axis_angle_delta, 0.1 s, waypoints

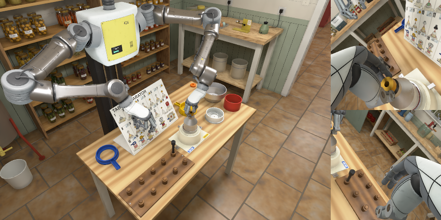R 545 -235 282, 1 0 -100, 90 43 1, 48, tips 13 19 134, 25 83 135, 7 83 135, -11 43 71. L 575 90 194, 1 1 -100, 2 100 1, 26, tips 15 -29 134, 26 -71 136, 7 -72 135, -11 -47 60. Base. Camera 1123 -688 971, -54 56 -63, 72 69 -1

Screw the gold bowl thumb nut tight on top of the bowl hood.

right position: 0.0 0.2 0.0; rotation: -0.36 0.47 0.80 0.2; gripper: 4.8; thumb: 0.0 -0.2 0.0; middle: 0.0 0.1 0.0; ring: 0.0 0.1 -0.1
left position: 0.0 0.0 0.0; rotation: 0.00 0.02 -1.00 33.0; gripper: 1.2; thumb: 0.0 -1.4 -0.4; index: -0.2 0.7 -0.2; middle: 0.0 0.7 -0.2; ring: 0.0 0.1 0.1
base: 0.0 0.0 0.0
